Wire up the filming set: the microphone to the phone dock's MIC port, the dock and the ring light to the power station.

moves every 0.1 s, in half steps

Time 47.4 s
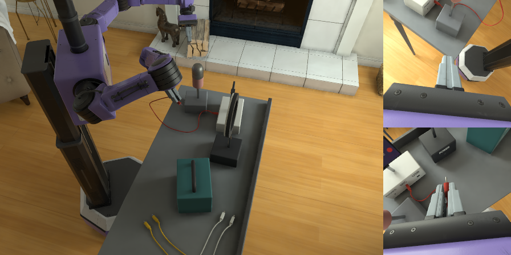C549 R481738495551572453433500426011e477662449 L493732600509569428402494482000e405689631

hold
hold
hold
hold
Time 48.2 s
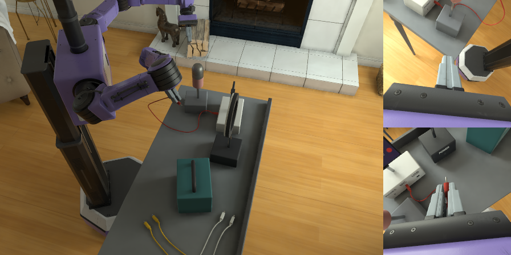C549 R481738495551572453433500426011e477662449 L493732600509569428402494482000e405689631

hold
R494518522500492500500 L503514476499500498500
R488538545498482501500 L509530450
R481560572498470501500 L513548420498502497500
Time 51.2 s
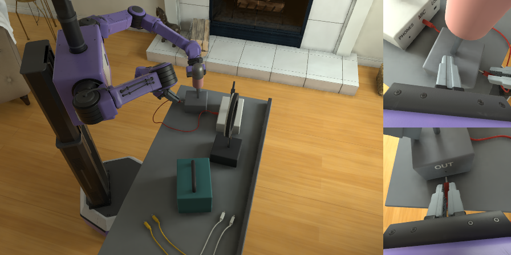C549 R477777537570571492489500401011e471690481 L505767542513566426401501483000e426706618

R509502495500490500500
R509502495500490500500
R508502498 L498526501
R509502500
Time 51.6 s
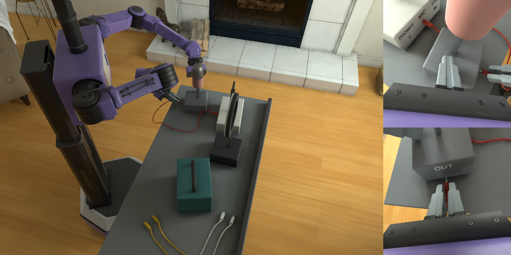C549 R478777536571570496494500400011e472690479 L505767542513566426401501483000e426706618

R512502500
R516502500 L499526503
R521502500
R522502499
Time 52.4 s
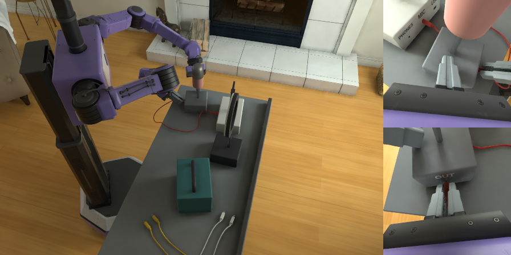C549 R482777536570571496494500400011e474690477 L504767542514566426401501483000e426706618

R534504499500500496500
R534504499
hold
hold
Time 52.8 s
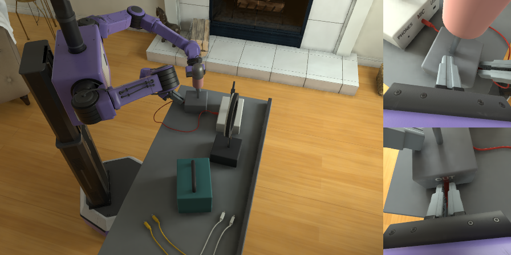C549 R483777536570571496495500400011e474690476 L504767542514566426401501483000e426706618

hold
hold
R516504500 L503524501
R510502501 L503522501
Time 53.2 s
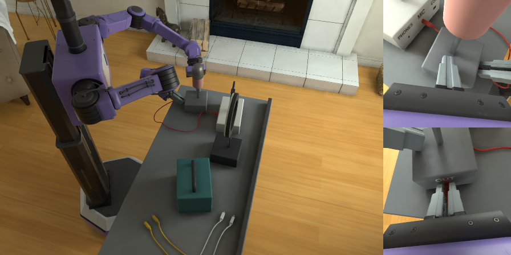C549 R483777536571571496495500400011e474690476 L504767542514566426401501483000e426706618

R503502501
R498502501500500500500
hold
hold
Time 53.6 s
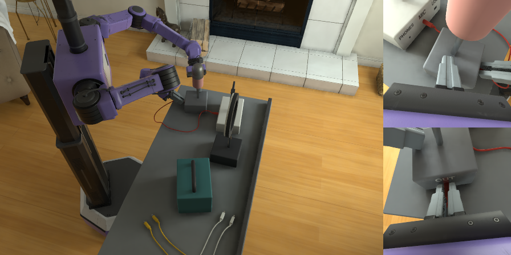C549 R483777536571570496494500400011e474690477 L505767542513566426401501483000e426706618

R498502501499500503514
hold
hold
hold
R501500502 L499516503
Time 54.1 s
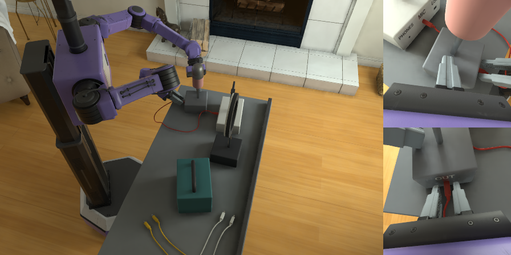C549 R483777536571571496495500400025e474690477 L505767542513566426401501483000e426706618

R492486502 L501492511501500502500
R480466502500498500500 L504460520501496502500
R467440498501490502500 L512432542502486503500
R457420492501482502500 L516412558506478506500
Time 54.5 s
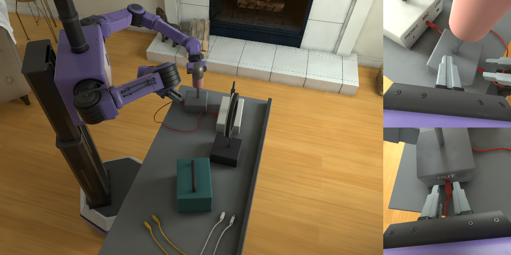C549 R480772536570571497496500400025e474686476 L506762545515566427402500480000e424702620

R453406485500472504500e506424465 L518402554506472510500
R452402483498468505511 L522388536506470510524
R455404481498466505500 L520380516505468509500
R455408481499468503500 L514376504504468507500
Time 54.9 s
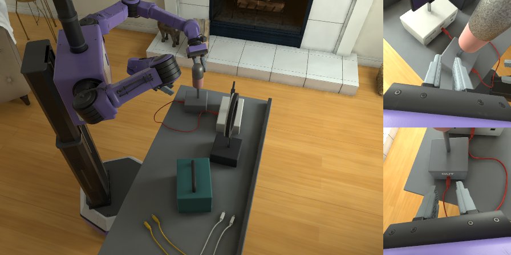C549 R471755534567573510515500401036e475672468 L509742553524570433408495462024e420692624

R462422485499472503500 L501374493503468505500
R471440489499478503500 L491374487504468503500
R483466494 L480378484505468502500
R494486497 L471382482504468500500
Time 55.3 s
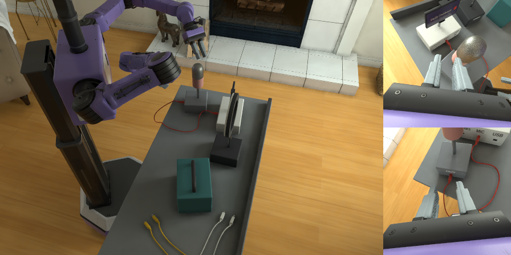C549 R465743531564574520530500405036e475665460 L508719551535572441417494444024e416681625

L465384478504468500500
L460386477506468499500
L457392476506470499500
L457400476506472499500
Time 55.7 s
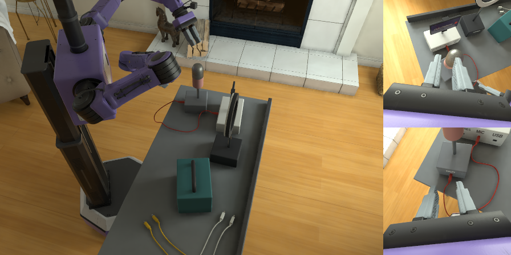C549 R465742531564574520530500405036e475664460 L501698547547574452430498428024e411671626

L463418479504476500500
L471436484504480500500
L484464491
hold
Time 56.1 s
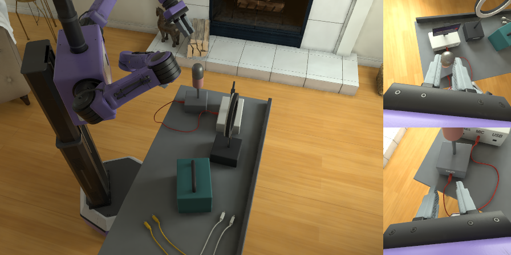C549 R465742531564574520530500405036e475664460 L495686544553575461441500420024e408664624

L499498498500500500500
L500500500
hold
hold
hold
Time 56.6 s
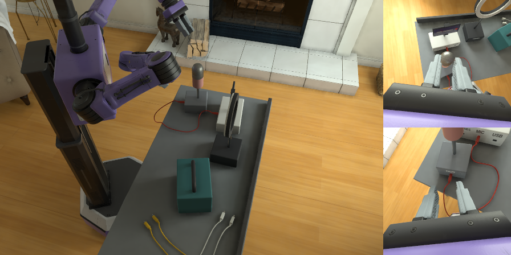C549 R465742531564574520530500405036e475664460 L495685544553575461441500420024e408663624

R497500499
hold
R497498499
R497498499
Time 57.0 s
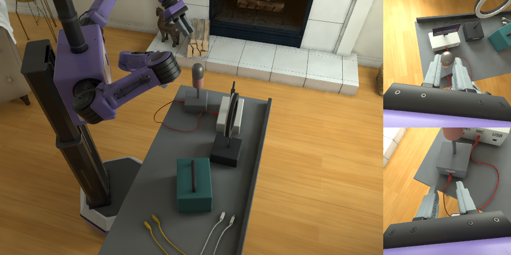C549 R465742531564574520530500405036e475664460 L495685544553575461441500420024e408663624

hold
hold
hold
B500500498
B500500490
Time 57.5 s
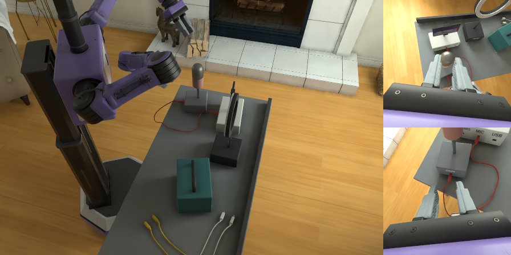C549 R465742531564574520529500404036e475664460 L495685544553575460440500420024e409663624

B501500477
R501500497 L501500497 B501500463
B502500451
B502500440
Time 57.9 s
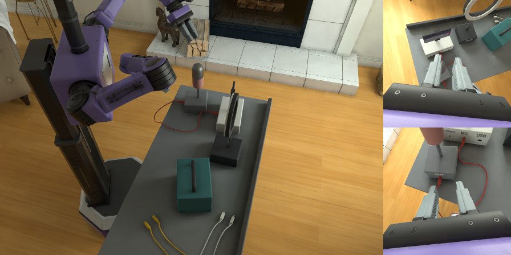C549 R468742521566574512519500402036e472664452 L500685531548575455432500427024e420663621

R501500497 L500500496 B502500431
B502500425
B503500422
B503500420
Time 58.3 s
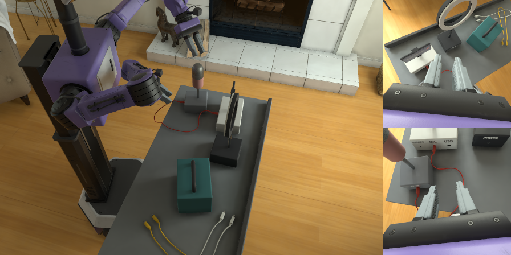C549 R472742501567574498497500400036e461664433 L506685504538575445418500443024e446663609

L501500497 B502500421
B502500424
B502500430
L498498501 B502500438
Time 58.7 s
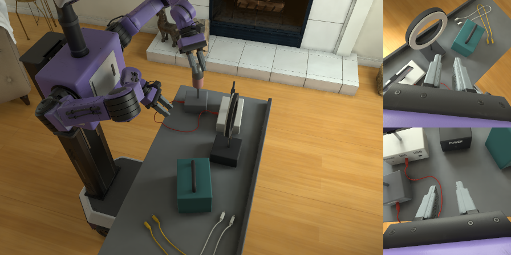C549 R472742482565574484476500403036e446664417 L505685477525575439408500462024e470663592

B502500449
L500500504 B502500461
R501500502 B501500474
L500500504 B500500487
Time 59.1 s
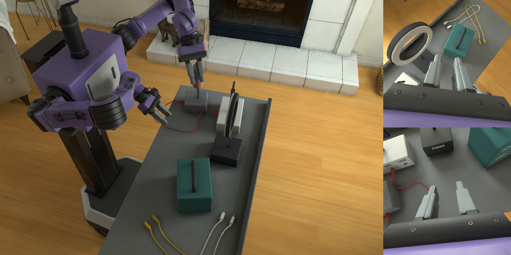C549 R471742472563574478466500406036e437664410 L503686464519575437404500472024e481663581

R500500504 L500498504 B501500492
B505500485
B509500472
R502502495 L503502494 B514499458
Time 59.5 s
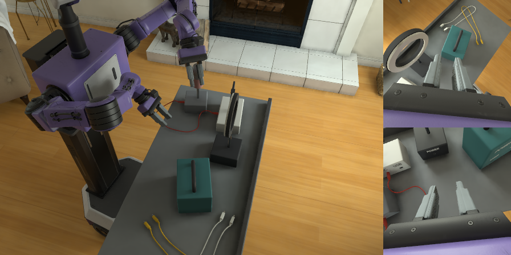C549 R471742468562574474461500408036e435664407 L503685458515575435403500477024e486663576

R502502492 B518499446
B521499437
L498502497 B523499430
L497500499 B524498424
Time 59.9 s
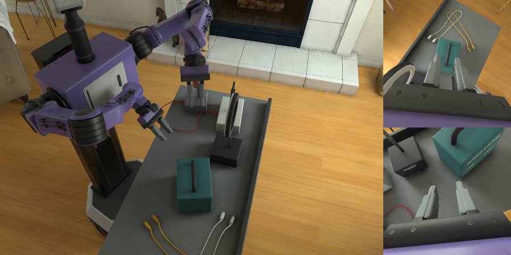C549 R472742446556574463445500417036e425664395 L501685431503575434400500495024e505663553

R497498499 B526498420
R498500497 B526498420
L498500497 B526498422
B524498424
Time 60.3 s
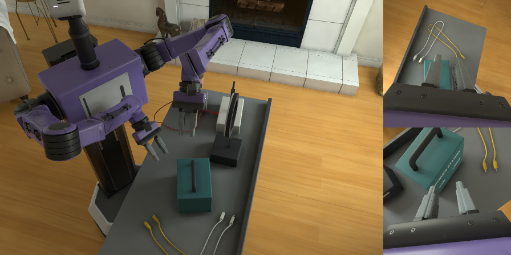C549 R467742422546574452427500431036e410664382 L492686400488575435402500518024e524663517

B523498430
B520498439
R499498503 B517499450
B513499461
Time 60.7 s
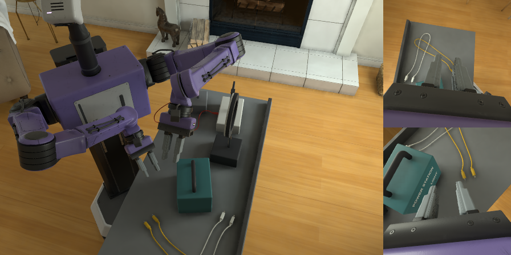C549 R460742405537575445417500444036e396664375 L481686379477575438406500534024e533663487

L501498506 B509499473
B504499486
R502500503 L503498505
hold
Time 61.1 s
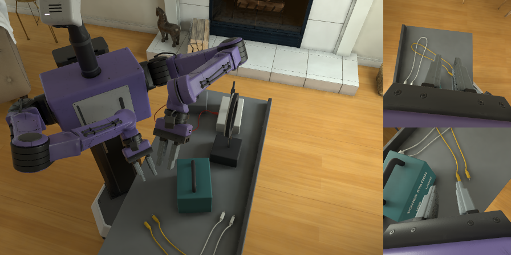C549 R458742402535574443415500447036e392664374 L478685375475575439407500538024e534663479

hold
hold
R499500498
hold
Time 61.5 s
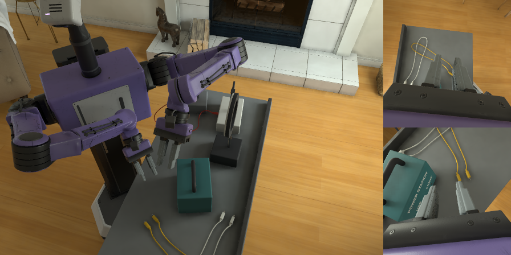C549 R458742402535574443415500448036e392664374 L479685375475575439407500538024e534663479

hold
hold
hold
hold
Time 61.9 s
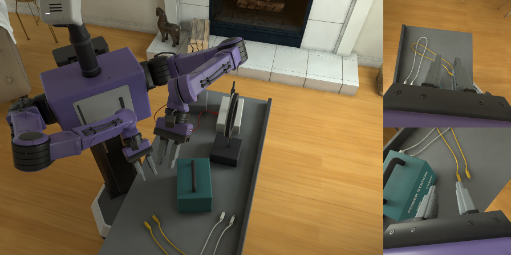C549 R458742402535574443415500448036e392664374 L479685375475575439407500538024e534663479

hold
L502502495500498500500
L502506483497496499500
L505514468493492499500e494490490
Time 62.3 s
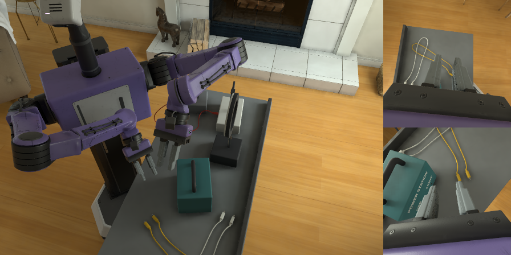C549 R458742402535574443415500448036e392664374 L479686374476574438407500536024e534663479

L509524450489488501500e491486484
L515530437487486501500e488478482
L519538428484484500500e484476475
L523542421478484498500e480470472
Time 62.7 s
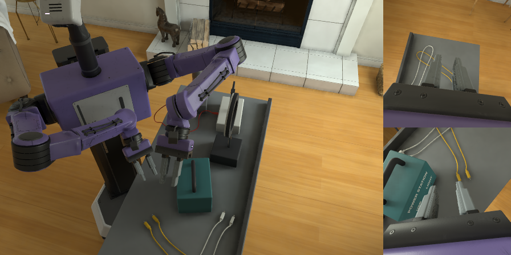C549 R458742402535574443415500448036e392664374 L481692362482569430404503528024e532660475

L528548418477486499500e476468470
L533552420474490498500e471464468
L538556429474494498500e466460468
L543556442476500497500e460458469
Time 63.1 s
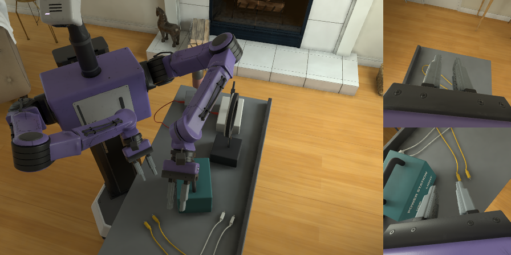C549 R458742402535574443415500448036e392664374 L487702348487557419403507521024e527654469

L549556457480506497500e457454471
L555558476487512498500e453454473
L564556499494516497500e452454476
L569554521504520495500e451456481
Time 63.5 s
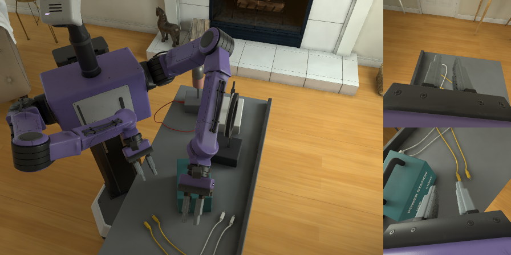C549 R458742402535574443415500448036e392664374 L498712344481551416405511528024e518645464

L579548543513522495500e448456485
L584544565525522495500e448458488
L589536583531518494500e447460491
L591524594536512494500e448462492
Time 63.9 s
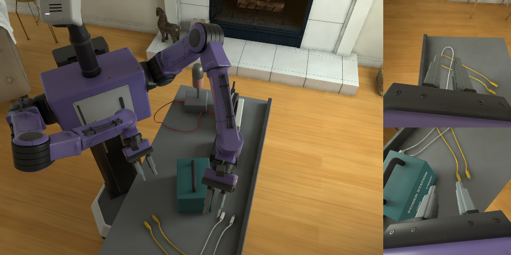C549 R458742402535574443415500448036e392664374 L513720356473563428410509542024e510638462

L590512601540508494500e449466494
L587500603540504494500e452470497
L580494600539500492500e458476498
L568488590536496494500e464480497
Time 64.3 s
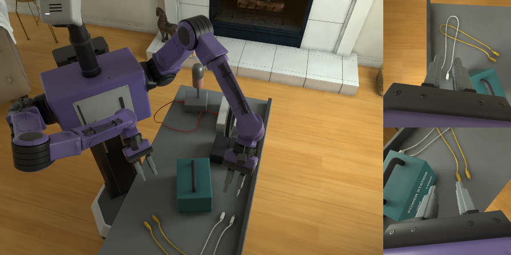C549 R458742402535574443415500448036e392664374 L529720374475580446411502545024e501632462

L552486574529496495500e471486498
L536486553520496496500e478490498
L520492532512498498500e487494498
hold
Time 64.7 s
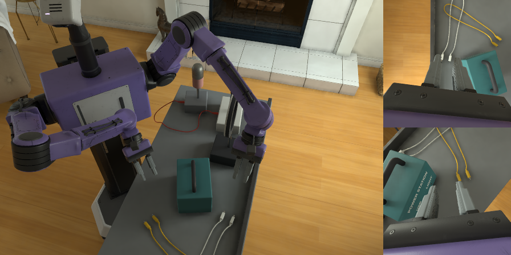C549 R458742402535574443415500448036e392664374 L536718384478587455410499543024e497630462

hold
hold
L499500498
hold
L500506500
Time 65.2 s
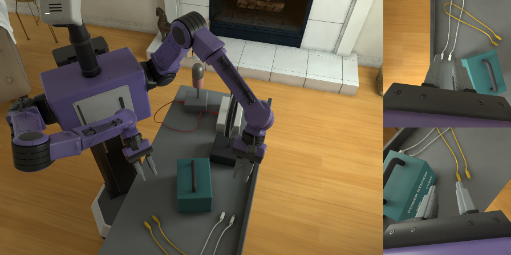C549 R458742402535574443415500448036e392664374 L536718384478587456410499543024e497630462

L497528502505500502500
L492556502511500503500
L490584503515502506500
L489602504517502506500
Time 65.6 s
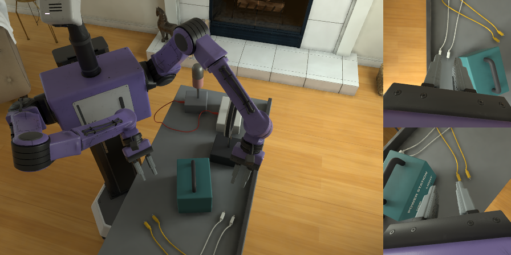C549 R458742402535574443415500448036e392664374 L535729384475589462410494543024e499633458

L489614509521502505500
L488618511524502503500
L488618516524504498500
L488616516523504496500
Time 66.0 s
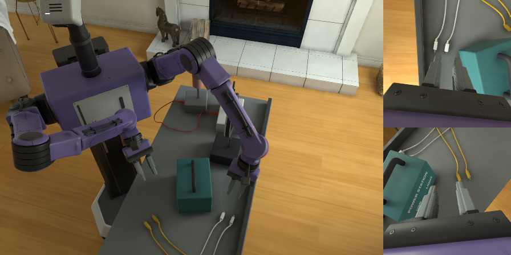C549 R458742402535574443415500448036e392664374 L533750387473593476411486543024e503643447

L488610516521504493500
L490600515519502494500
L493582513517502493500
L494562510512502493500
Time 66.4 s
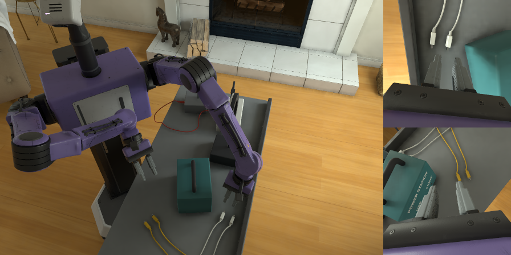C549 R458742402535574443415500448036e392664374 L531768389477596488411484543024e503653437

L497536506
hold
hold
hold
hold
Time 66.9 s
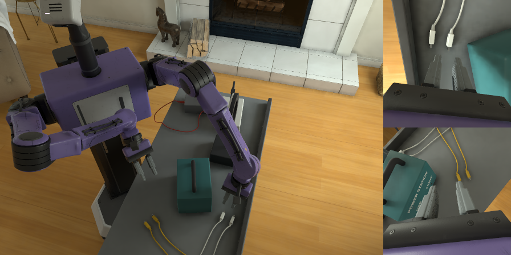C549 R458742402535574443415500448036e392664374 L531771390478597489411485543024e502656435

L499502498
L496520497
L492540498
L489552497
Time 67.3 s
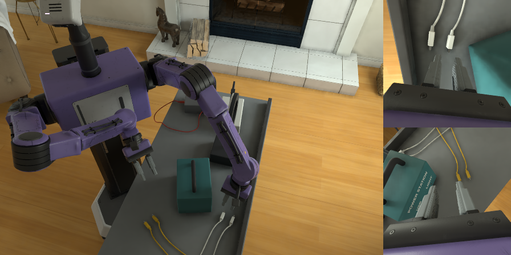C549 R458742402535574443415500448036e392664374 L530776389478597489411485543024e502658434

L488552495
L491542496
L494530497
L496516497
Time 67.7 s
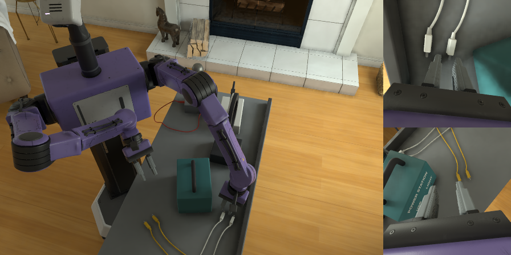C549 R458742402535574443415500448036e392664374 L528783389478597489411485543024e504664432

L497506499
hold
L500500500500500500476
hold
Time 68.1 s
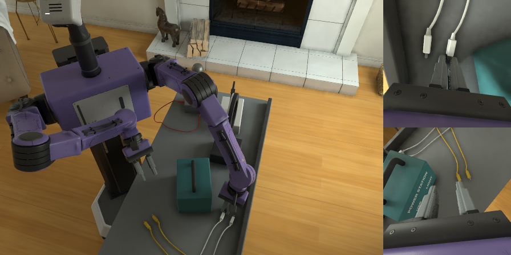C549 R458742402535574443415500448036e392664374 L528783388478597489411485543004e504664432

L500500500
hold
hold
hold
R505508493503494494500 L501478497499502498500
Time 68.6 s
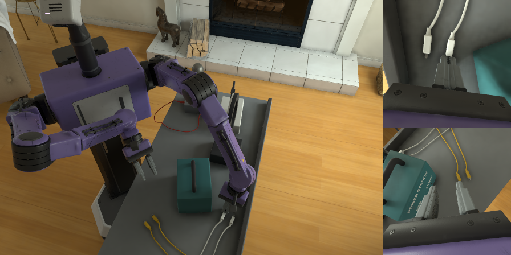C549 R458742402535574443415500447036e392664374 L528783389478597489411485543003e504664432

R512518484507486487500 L502458495496506497500e487472505
R518528474512480480500 L502446483491514496500
R520532471514476476500 L502452474485522494500
R525534466517472472500 L501462465480528493500
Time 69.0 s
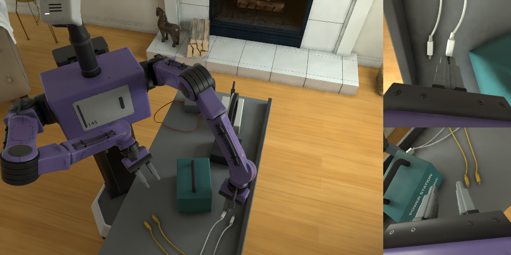C549 R462747397551573454423514438036e384670368 L528775385480597485416491553003e502659434

R527534467518472471500 L500474463477532492500
R525530468519470473500 L495478462477534492500
R525526466520470475500 L489478463479536491500
R521522463523470476500 L480472463478536489500
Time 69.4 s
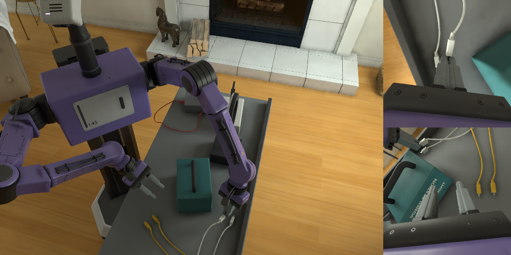C549 R467753391569567474440534428036e368682361 L527770378481595476429503570003e504656436

R523518462524472478500 L473470464478536489500
R521512463527472478500 L469466469480534488500
R523506462525470479500 L467464473480534488500
R523500460528470480500 L462462480480536488500
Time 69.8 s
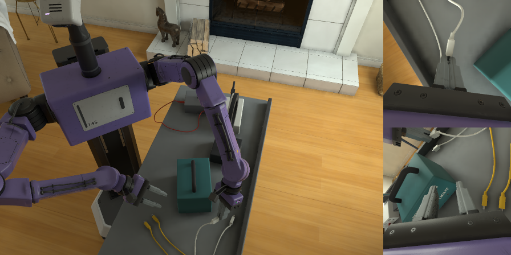C549 R470755384580560498459552426036e354690360 L522764373482593468447518583003e504652439

R523492460529470482500 L459460484482536487500
R525484459530472484500 L455456488482536487500
R527478458529472486500 L450456493483536486500
R526472456530470488500 L444454499482534485500
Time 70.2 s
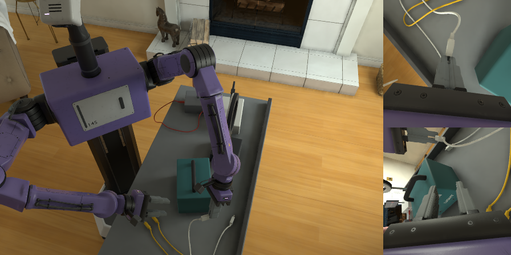C549 R475753377584550523477569432036e358681360 L513756371482590461469532590003e503646445

R525466454529468491500 L439454502484534484500
R519462455529468495500 L436456504484534484500
R517460456529468495500 L436458501485532485500
R517462461529468498500 L445464500487526489500
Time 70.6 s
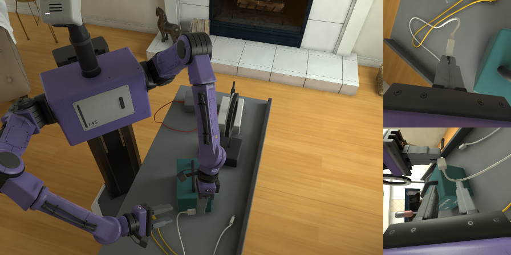C549 R479746368579540547493582443036e372672364 L502748371482588456492543590003e501639450

R518466467527470499500 L457472501491520491500
R523474483521476500500 L476486502
R526484497514482501500 L489494501
R521494505
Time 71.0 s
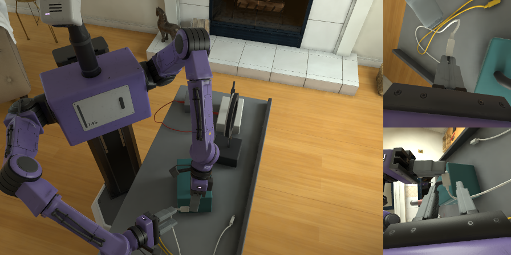C549 R483742365570534563500588453036e381678364 L497746371482587454499546589003e499636453

R511498503504496500500
hold
hold
hold
